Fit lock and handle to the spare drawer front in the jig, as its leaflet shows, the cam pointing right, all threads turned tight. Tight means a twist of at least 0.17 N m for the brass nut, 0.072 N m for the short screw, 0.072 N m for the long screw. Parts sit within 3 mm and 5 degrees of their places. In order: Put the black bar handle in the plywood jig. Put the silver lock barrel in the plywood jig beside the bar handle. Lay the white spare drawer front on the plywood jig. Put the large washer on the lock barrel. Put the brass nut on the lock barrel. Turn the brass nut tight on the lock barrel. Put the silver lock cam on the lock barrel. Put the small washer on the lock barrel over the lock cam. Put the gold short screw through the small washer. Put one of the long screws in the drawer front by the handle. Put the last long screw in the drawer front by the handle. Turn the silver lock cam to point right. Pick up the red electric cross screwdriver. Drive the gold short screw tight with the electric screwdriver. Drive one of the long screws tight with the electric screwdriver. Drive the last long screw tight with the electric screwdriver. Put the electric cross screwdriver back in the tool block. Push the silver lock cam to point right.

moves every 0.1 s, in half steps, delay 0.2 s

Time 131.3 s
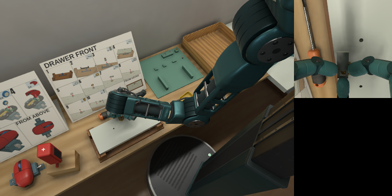C558 R479692340497600501494501400017t500482637i515509637m486508636e545648321

Ri497496497
Ri497496497
R500502500i497496497
R500510500500504498500i497496497
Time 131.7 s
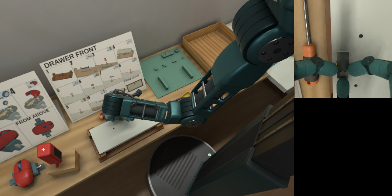C558 R478693339500600500500500400017t500482637i515509637m486508636e543648320

R500516500499506496500i497496497
R500514500i497496497m500499500
R500508502i497496497
Rt500502498i497497497
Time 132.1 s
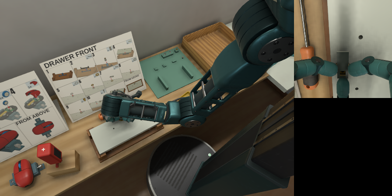C558 R478695339501600500498500400017t500482637i515509637m486508636e542648320

R500502500i497497498
R500502498t500503498i497497497
Ri497497497
Ri496496497
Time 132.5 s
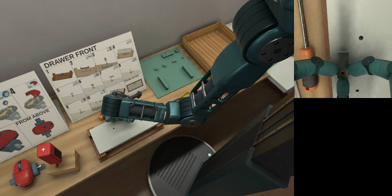C558 R478696339501600500498500400017t500482636i515509636m486508636e542647320

R502500500i496496497m501499499
R500502500i496496497
R500502502i496496497
R500502500i497497498m500499500
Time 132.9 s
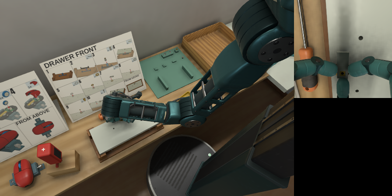C558 R478696338501600500498500400017t500482636i515509636m486508636e542648320

R500502500i497497498m500499500
Ri497497498m500499500
Ri496496497m501499500
Ri496496497m501499500
Rt500504498i496496497m502498499
Ri496496497m502498499
R498504500500496498500i496496497m501498499
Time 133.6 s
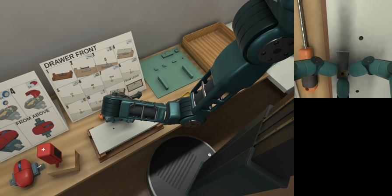C558 R478696339501600500498500400017t500482636i515509636m486508636e542648320

R498504499500492498500i496496497m501498500
R498502499500498500500i496496497m501498500
R500502498500508500500i496496497
R500502498500514500500i496496497m501499500
R502502500500512500500i496496497
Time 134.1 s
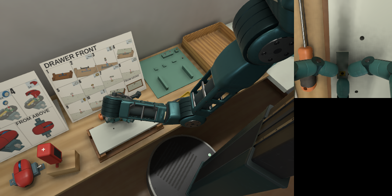C558 R478696338502600500500500400016t500483636i515508636m487508635e542647320

R502502500500502500500i496496497m500499500
R502502501500492500500i496496497m500499500
R502502501500486500500i496496497m500499500
R500502502500488500500i496496497m500499500
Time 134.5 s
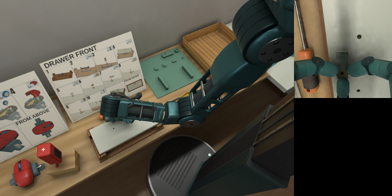C558 R478696338502600500494500400016t500483636i514508636m487508635e541647320

R500502502500498498500i496496497m500499500
R499502502500508500500i496496497m500499500
R498502500500512500500i496496497m500499500
R498502500500512500500i496496497m500499500
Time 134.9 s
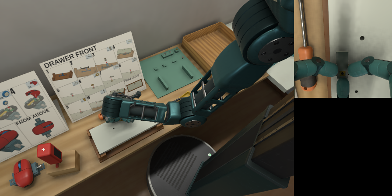C558 R478696338502600500500500400016t500483636i514508636m487508635e542648320

R500502498500504500500i496496497m500499500
R500502498500494500500i496496497m500499500
R500502500500492500500i496496497m500499500
Ri496496497m500499500
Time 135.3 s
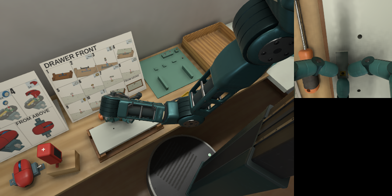C558 R478696338502600500493500400016t500483636i515508636m487508635e541647320

Ri496496497m500499501
Ri496496497m500499501
Ri496496497m500499500
Ri496496497m500499500
Rt500502499i497497498m500499500
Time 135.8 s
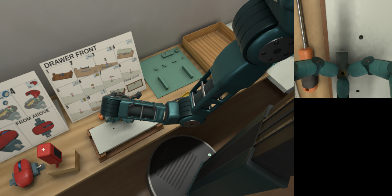C558 R478696338502600500497500400016t500483636i515508636m487508636e541647320

Rt500501499i499499499
Rt500499500i501500500m499500500
Rt500498500i501501500m499501500
R502502500t500498500i502501500m498501500
Rt500497500i503502500m497502500
R500500500t500497500m497502500
Rm497502500
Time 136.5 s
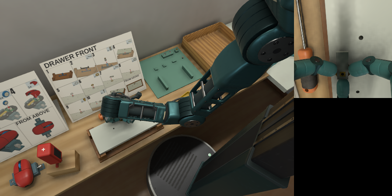C558 R478697338502600500497500400019t500481636i516509636m485508635e542647320

Ri501501500
Rm498501501
Rt500500501
hold
hold
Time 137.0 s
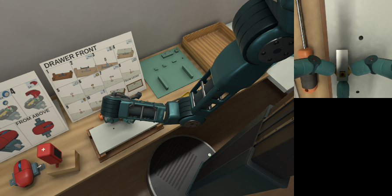C558 R478697338502600500497500400026t500478636i518511636m482511636e542647320

R500492500t500502500i499499500m501499500
R503482503t500503499i497499499m503498499
R514466517502500508500t500502500i499499500m502499500
R531454536506502517500
R555458563513512534500t500502499i497498499m503498499
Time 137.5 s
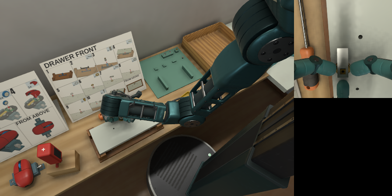C558 R478694339501600500497500400022t500481636i517510636m483510636e542647320

R575468587520524547500t500499500i500500501m501500500
R586478598520532540500t500502499i498499499m503498499
R587482600518536524500t500501501i499500501m500500501
R581490602515536509500t500501499i498499499m501499499
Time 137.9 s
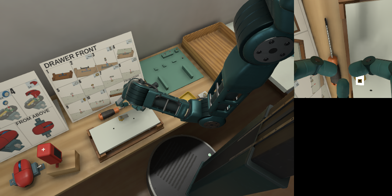C558 R490686354477597511485508402020t500481636i516509636m485509636e560649320

R577494603512534497500t500500501i500500501m499500501
R579498604511528493500
R582500606513522493500
R583502603514512490500
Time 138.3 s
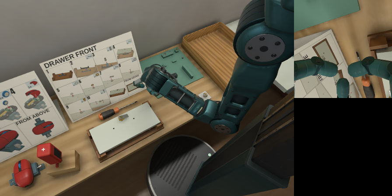C558 R507683375476594526461515409018t500482636i515509636m486508636e571649315

R583504603516502488500
R581508604517496486500
R579512604517494486500
R580514606510494483500
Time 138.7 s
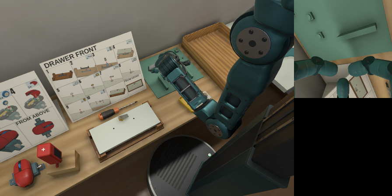C558 R525684397484592535457525414018t500482637i515509636m485509636e568649311

R582516606502496481500
R580522608486494479500
R580528608472490480500
R578534608459486483500
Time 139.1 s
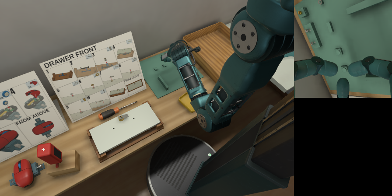C558 R540686415491592539463533413018t500482637i515509636m485509636e561649317

R572540600453482487500
R558538578461480493500
R539532550473484498500
R520518522
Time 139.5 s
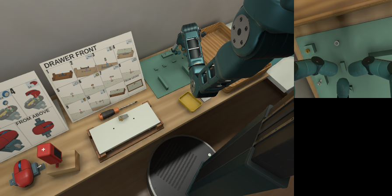C558 R556694436500599513475512404018t500482637i515509636m485509636e558645347

R505504505498496500500
R500500498500498500500
R498500499
hold
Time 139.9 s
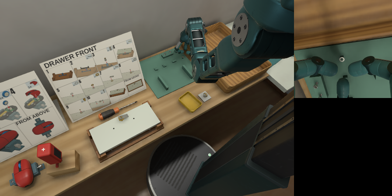C558 R562698443500600500483500401018t500482637i515509636m485509636e559640359

hold
hold
R498518500
R496536501
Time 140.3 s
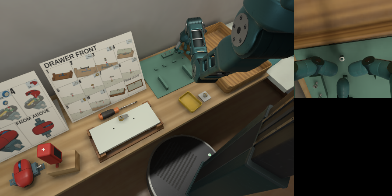C558 R561698443500600500483500402018t500482637i515509636m485509636e559640359

R496546501
R499544502
R498532500
R500518500
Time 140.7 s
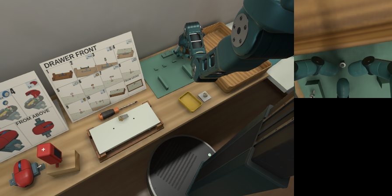C558 R561704443500600500483500401018t500482637i515509636m485509636e559640360

R500508500
hold
hold
Rt500503500i498499500m502499500
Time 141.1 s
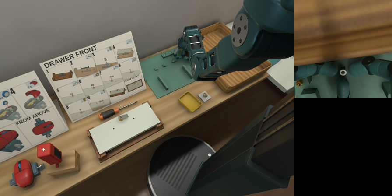C558 R561709443500600500483500402018t500482637i515509636m485509636e559639361

Rt500505500i496498500m504498500
Rt500505500i496498500m504497500
Rt500505500i496497500m504497500
Rt500505500i496497500m504497500
Rt500505500i496497500m505497500
Rt500505500i495497500m505497500
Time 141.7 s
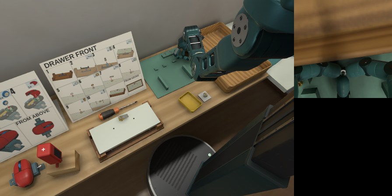C558 R561709443500600500483500402008t500488637i511506637m489506637e559639361

Rt500502498i497498498m502499498
Rt500503496i495497495m505497495
hold
hold
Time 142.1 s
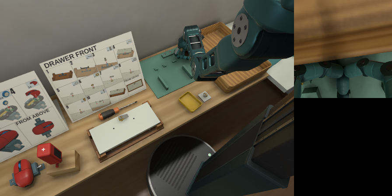C558 R561709443500600500483500402003t500491638i509505638m491505638e559639361

Rm504498496
hold
hold
R500492500
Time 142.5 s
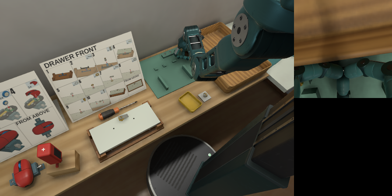C558 R561709443500600500483500402003t500491637i509505637m491505637e559639361

R497482497502500500500
R488456486508500500500
R476434469516498500500
R459434442531490501500
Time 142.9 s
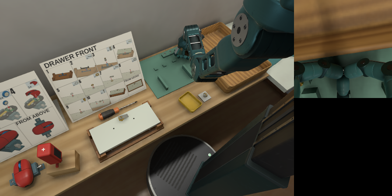C558 R560707443500600501483501402003t500491636i509505637m491505636e559640360

R443442421544482502500
R431454406544476504500
R426462399538472503500
R421472398521470503500
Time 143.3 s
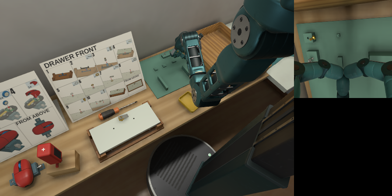C558 R551694431498597525491525404003t500491636i509505636m491505636e558647338

R419478398506470501500
R417482399489470499500
R417488397479468497500
R417492397475466492500
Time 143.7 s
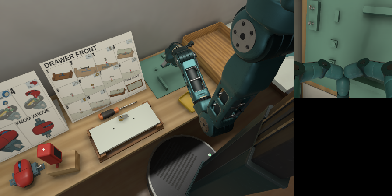C558 R534688410491593536511537408003t500491636i509505636m491505636e562649313

R415494397477460489500
R415496397481456488500
R417500397483452490500t500502499
R416502395484452496500
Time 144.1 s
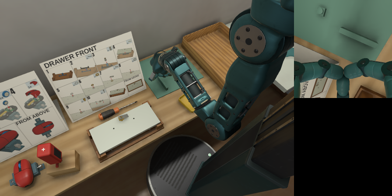C558 R517686388491598519536521409003t500491636i509505636m491505636e567648310

R416504395484454504500
R418508394484456512500
R419510396483458516500
R419514396486456518500
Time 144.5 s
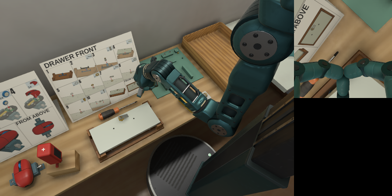C558 R500686366489599506565512425003t500491636i509505636m491505636e570649313

R419516398488454519500
R431518414491460513500
R447518435491468506500
R470512462494480501500
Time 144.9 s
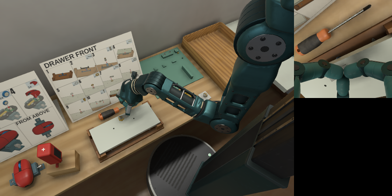C558 R483689345478597493583515447003t500491636i509505636m491505636e571649315

hold
R498500499
R500500500499500502500
hold
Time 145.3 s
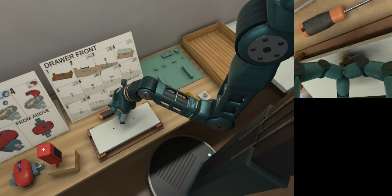C558 R477691339478597487589514457003t500491636i509505636m491505636e568649318

R500500500
hold
R500504502
R501510504
R501514504
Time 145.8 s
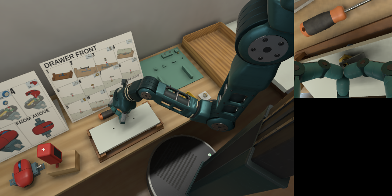C558 R477691338477596487589515457003t500491636i509505636m491505636e568649317

R500514502
R500510500
R500506498
R498504499
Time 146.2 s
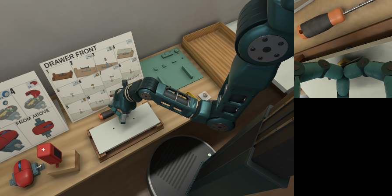C558 R478693339477596487589515457003t500491636i509505636m491505636e568649317

hold
hold
R500500500
Rt500501499m505499497
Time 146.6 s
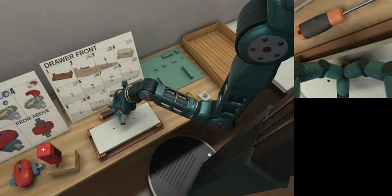C558 R477694339477597487589515457003t500491636i509505636m491505636e568649317

Ri494498495m505499497
Ri495498497m504499498
Rt500501500i498499499m501500499
Rt500499500i501500500m499500500
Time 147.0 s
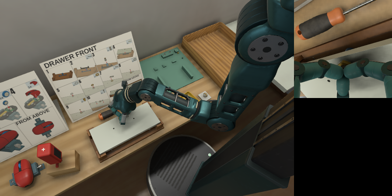C558 R477694339477596487589515457003t500491636i509505636m491505636e568649317

Ri501501500m499501500
Rt500497500i502501500m498501500
Rt500497500i503502500m497502500
Rt500496500
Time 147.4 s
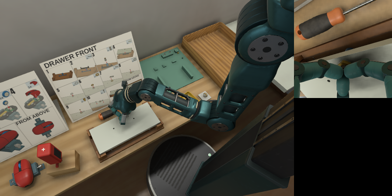C558 R477695339477596487589515457004t500491636i510506636m491505636e568649317

Rt500497500
hold
hold
hold
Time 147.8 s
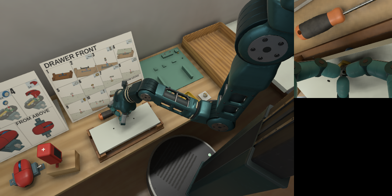C558 R477695339477596487589515457011t500486636i512507636m488507636e568649317

hold
R500498500
R502494501
R502490501
R505486503
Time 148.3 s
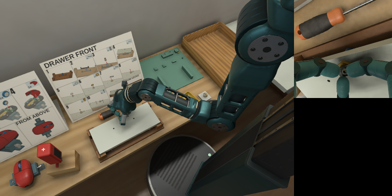C558 R477694339477596487589515457012t500486636i513507636m488507636e568649317

R507482502
R507486502
hold
hold
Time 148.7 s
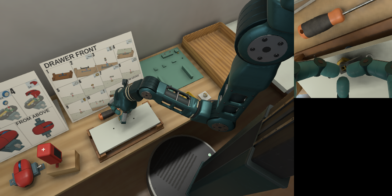C558 R478691339477596487589515457012t500486636i513507636m488507636e568649317

hold
R504498501501510496500t500495500i504502500m495503500
R511496501501522489500t500489501i509505500m491505500
R519496502504536484500t500484502i513508500m487508500
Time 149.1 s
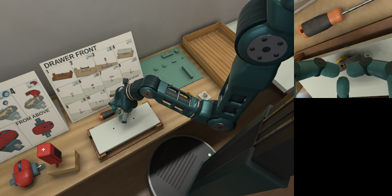C558 R479691340477597487589515456013t500485636i513507636m487507636e569649317

R525498502505546480500t500488500m489506500
R525502502505550478500i507504500
R525504502505550478500
R523508502505544480500
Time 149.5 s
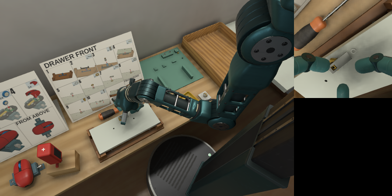C558 R483690340486599495574507434042t500470637i525515636m475515636e568649318

R519510503504536484500
R513516503501524489500
R506516501501512494500
R502518500501504496500
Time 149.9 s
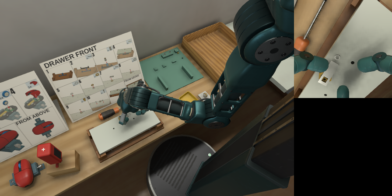C558 R488692341498600500552501415046t500468636i527516636m473516636e563649320

R502518500500502498500
R500518500
R500516500
R500514500
